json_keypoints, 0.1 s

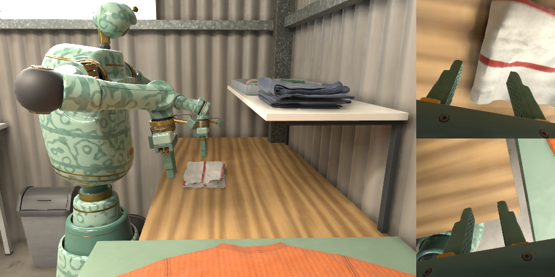R 343 -348 937, 14 -1 -99, -4 -100 0, 32. L 437 214 829, 6 -12 -99, -7 -99 12, 59. Base. Camera 428 -1177 1229, 2 97 -23, 100 -2 0
{"right": {"points": [325.7, -347.8, 1055.3, 343.8, -322.6, 936.5, 341.7, -374.3, 936.5]}, "left": {"points": [429.9, 228.3, 948.1, 433.9, 174.5, 833.8, 439.3, 252.7, 824.5]}, "base": [0.0, 0.0, 0.000]}

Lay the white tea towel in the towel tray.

{"right": {"points": [326.0, -348.0, 1055.2, 344.0, -322.7, 936.4, 342.0, -374.5, 936.4]}, "left": {"points": [431.5, 218.5, 923.3, 434.0, 169.8, 806.8, 440.0, 248.3, 800.8]}, "base": [0.1, -0.2, 0.000]}
